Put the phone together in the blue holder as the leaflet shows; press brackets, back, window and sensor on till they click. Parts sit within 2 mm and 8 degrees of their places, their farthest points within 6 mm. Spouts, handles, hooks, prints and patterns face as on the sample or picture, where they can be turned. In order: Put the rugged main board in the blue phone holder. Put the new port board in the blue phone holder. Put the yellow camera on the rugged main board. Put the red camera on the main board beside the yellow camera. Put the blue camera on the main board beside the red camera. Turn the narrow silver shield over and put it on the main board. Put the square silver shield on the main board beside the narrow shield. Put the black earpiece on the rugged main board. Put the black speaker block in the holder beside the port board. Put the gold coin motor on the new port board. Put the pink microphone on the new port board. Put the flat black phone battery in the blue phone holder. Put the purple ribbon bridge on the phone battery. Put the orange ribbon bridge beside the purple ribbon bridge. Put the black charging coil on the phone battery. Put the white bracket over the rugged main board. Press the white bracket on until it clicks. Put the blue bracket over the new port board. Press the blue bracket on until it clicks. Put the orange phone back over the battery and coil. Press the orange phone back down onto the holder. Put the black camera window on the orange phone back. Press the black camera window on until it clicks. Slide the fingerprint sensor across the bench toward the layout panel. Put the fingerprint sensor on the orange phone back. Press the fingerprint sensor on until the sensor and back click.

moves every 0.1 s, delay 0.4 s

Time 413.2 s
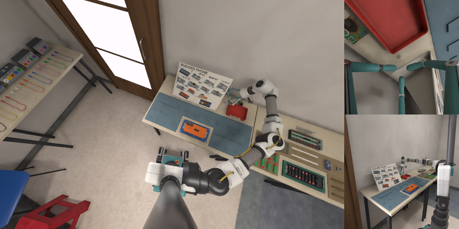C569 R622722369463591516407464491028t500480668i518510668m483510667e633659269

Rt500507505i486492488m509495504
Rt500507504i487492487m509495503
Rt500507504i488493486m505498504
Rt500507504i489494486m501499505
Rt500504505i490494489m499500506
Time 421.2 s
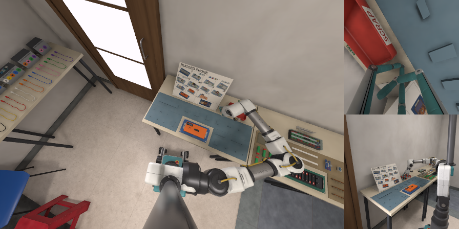C569 R611733345515593535402518493027t500492700i462478622m494505699e643655243

Rm496501502
Rm496502501
Rm496502500
R499497499m497502499
R498492499m499502498
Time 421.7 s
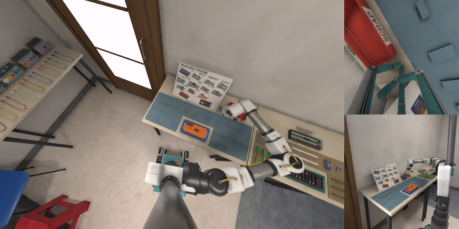C569 R611733345515593535402518493028t500491700i462478622m493504701e643655243

R495484498m501502499
R489477496m503499500
R486477494
R485480494
R488487495
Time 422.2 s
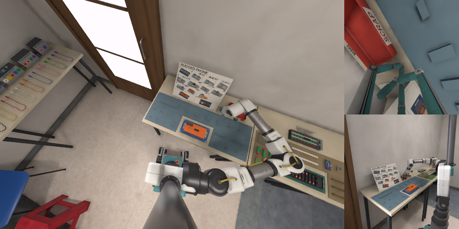C569 R611732345515593535402518493030t500492700i462478622m490506699e643655242

hold
hold
hold
R498498499
hold
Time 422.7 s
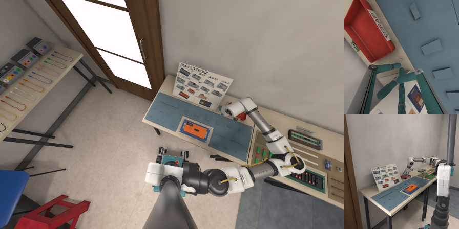C569 R607725343515593535402518493028t500492700i462478622m493505699e643654243

Rt500482498i514508521m481510498
R499498500498496500500t500474480i551529545m478512478
R499496500496492500500t500483468m486508469e499496502
R501494501491483500500t500497475m497502476
R502493502487475500500t500508489m505497490
R505494503484468500500t500511498m508495498
R507495504482465500500t500512500m510494500
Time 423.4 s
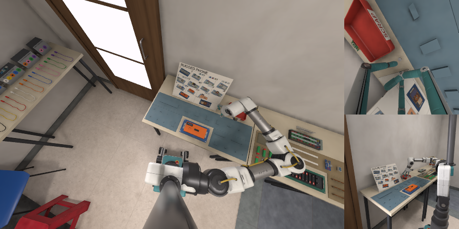C569 R606725343515593534402518492035t500474693i481489648m479512692e643654243

R508496504482464500500t500502498i496498498m504498498
R508497504482464500500t500509494i488493493m511494493
R506498504485469500500t500502499i499500500m502499499
R505501503488475500500t500508498i495497498m508495497
R502508501492484500500t500498504i507504505m497502504
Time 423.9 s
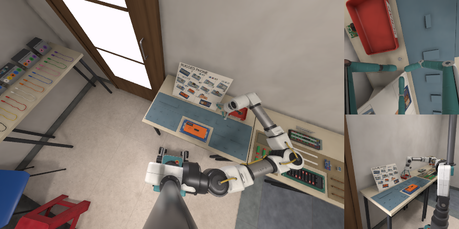C569 R607724344505598521410514458022t500482668i513507667m483509668e642653248

R501515500i506503503
R500521499
R500523499
R499522499e500505500
R499518499
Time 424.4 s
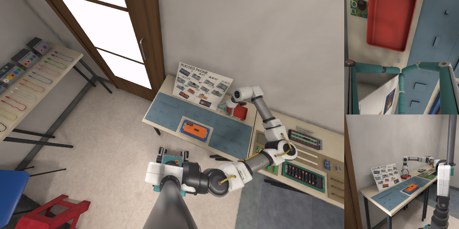C569 R610725344500600502435501424006t500489665i507504665m492505664e638653258

R499511499
R499505499
hold
hold
hold
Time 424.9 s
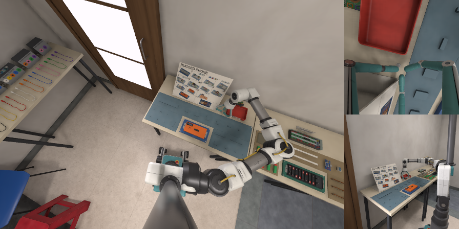C569 R610733344500600500437500423016t500485668i513507667m488507667e638655259

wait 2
R499502502
R500506504
R500511506
R500513505500499500500
R499513503
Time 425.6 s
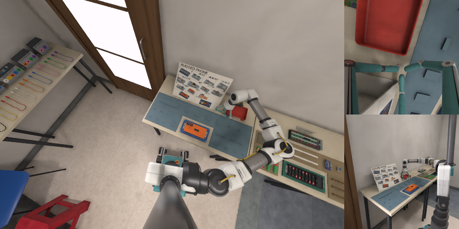C569 R610735344500600500437500423016t500485668i513507667m488507667e638656259

R499510501
R499506500
hold
hold
hold
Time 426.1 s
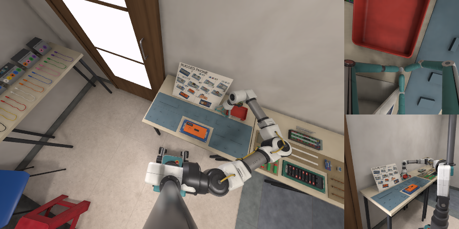C569 R610740346500600500437500422016t500485668i513507667m488507667e637657261

hold
Rt500505500i496498500m504497500
hold
Rt500505500i496498500m504497500
Rt500505500i500501500m501500500
Rt500502499i498499499m502499499
hold
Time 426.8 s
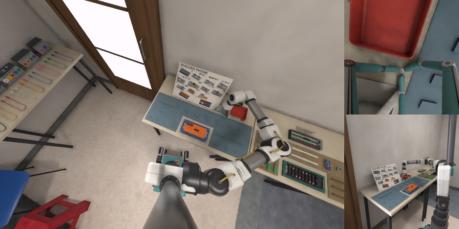C569 R610741346500600500437500422014t500487668i512506667m488507667e637658261

Rt500499499
Rt500501500i497498499m503499499
hold
hold
Rt500501499
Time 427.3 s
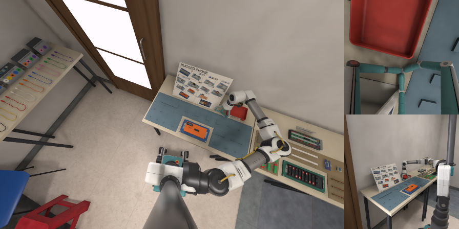C569 R610741346500600500437500422007t500492667i510506668m491505668e637658261

R499497499i497498498
R499493499
R499489499
R498484499
R496480498
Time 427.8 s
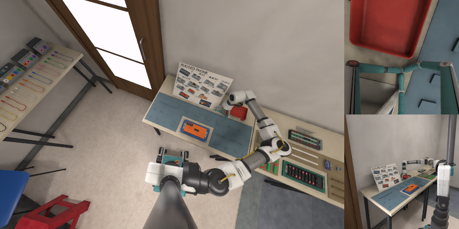C569 R610741346500600500437500422007t500492667i510505668m491505668e637658261

R489473495
R480468489
R464471480
R449479472
R438488466
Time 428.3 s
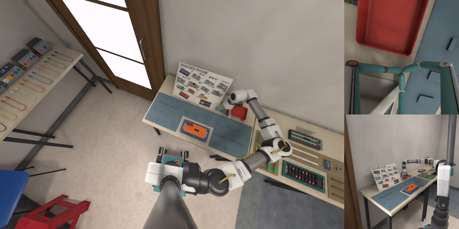C569 R610736346500600500437500422007t500491667i509505668m491505668e637657261

R434493464m503498498e499497503
R432496462
R432496462
R432496462
R432497462
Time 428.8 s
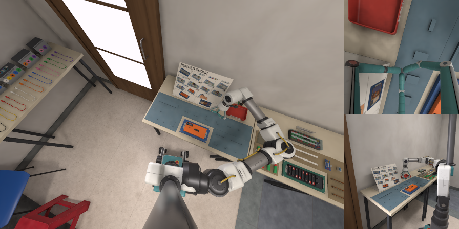C569 R593728337501600501437501422007t500491667i510505668m491505668e638654260

R432497462
R432497463e483501531
R434497463e480500534
R437498465i498499499m502497498
R446500470
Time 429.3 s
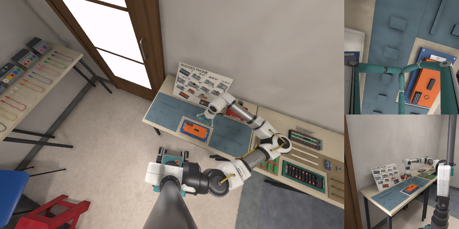C569 R566726322501600501437501422007t500491667i509505667m491505668e635654265

R458503476
R473507484
R486510491
R494509496
hold
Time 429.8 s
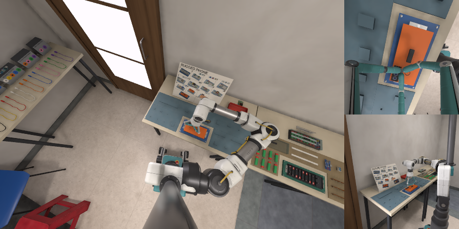C569 R542726309501600501437501422007t500491667i509505667m491505668e627654281

hold
hold
hold
hold
hold
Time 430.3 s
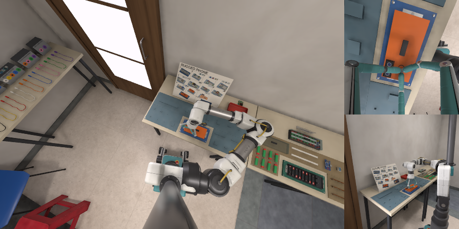C569 R537729306500600500437500422007t500491667i509505667m491505668e623656285

R500502500
R500505500
R500507500
R499507500
R499505500
R499504499
R499503499
hold
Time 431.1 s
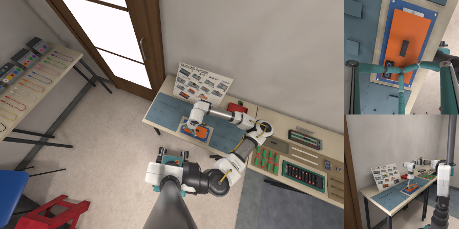C569 R538731306500600500437500422007t500491667i509505667m491505668e623657285

Rt500502499i498499500m503499499
hold
hold
R499501499t500501500i499499500m501499500
R499500499t500500501i499500500m500499500
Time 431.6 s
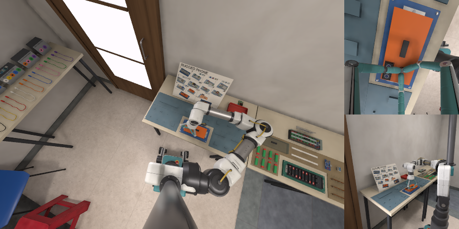C569 R538732307500600500437500422007t500491667i510505667m491504667e623658285

Rt500499500i501500500m499500500
Rt500498500i502501500m498501500
R499498499
R499495499
R499493499t500499501
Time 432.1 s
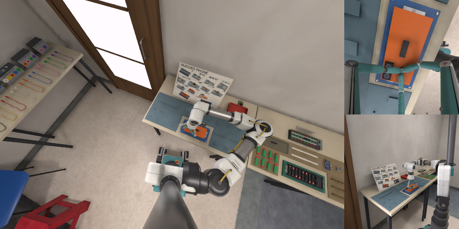C569 R538732307500600500437500422007t500491666i510505667m491504667e623658285

R499492499t500499501
Rt500498501m500501500
hold
hold
hold
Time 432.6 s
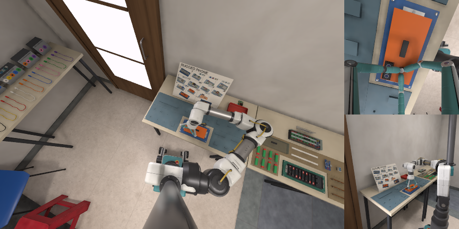C569 R538732306500600500437500422011t500489666i511506667m489505667e623658285

hold
Rt500505500i496498500m504498500
R499499500
Rt500505500i496498500m504498500
Rt500505500i496498500m504498500
R498499500t500505500i496498500m504498500
Ri496498500m504498500
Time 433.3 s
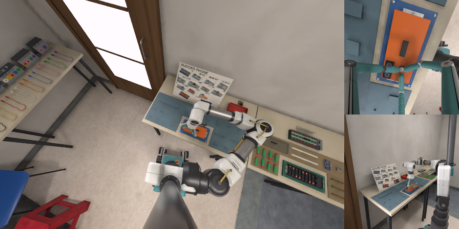C569 R538730306500600500437500422010t500489667i511506667m490506667e623657285

Rt500502498i497498498m503498498
Rt500503497i496497497m504497497
R499501499
R499505499m504498498
R499510499t500504499
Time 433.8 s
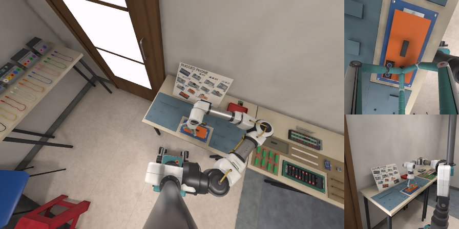C569 R537730307500600500437500422000t500495668i506504668m494504668e623657285

R499512499
R499514499
R499516499t500506497i493496496m507496496
R499517498t500508496i490494494m510494494
Re501505498
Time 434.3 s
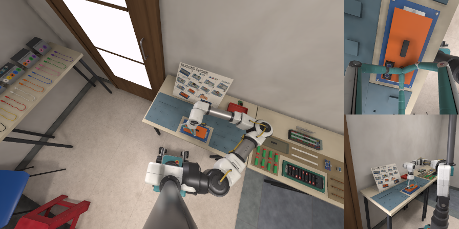C569 R537732307500600500437500422000t500496667i505503668m495503668e623658285

hold
R498514498
hold
hold
R498509498t500504501i493495499m507495499
